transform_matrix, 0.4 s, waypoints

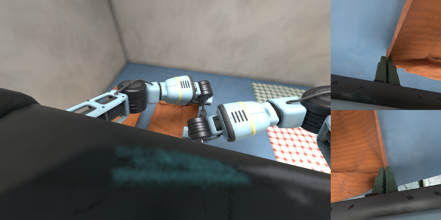R 325 -73 884, 26 -11 -96, 0 -99 11, 3. L 554 -82 885, 38 -11 -92, 0 99 -12, 2. Base. Head 14 54. Camera 82 18 1431, 56 14 -81, 25 -97 0
right matrix: 0.967 -0.001 0.256 0.325 0.027 -0.994 -0.107 -0.073 0.254 0.110 -0.961 0.884; gripper: 0.003
left matrix: -0.925 0.003 0.379 0.554 -0.042 0.993 -0.109 -0.082 -0.377 -0.117 -0.919 0.885; gripper: 0.002
base: 0.000 0.000 0.000
head: 0.250 0.951

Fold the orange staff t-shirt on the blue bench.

right matrix: 0.967 -0.001 0.254 0.324 0.048 -0.981 -0.186 -0.098 0.249 0.193 -0.949 0.841; gripper: 0.000
left matrix: -0.926 0.002 0.377 0.554 -0.074 0.979 -0.189 -0.107 -0.369 -0.203 -0.907 0.843; gripper: 0.001
head: 0.249 0.948
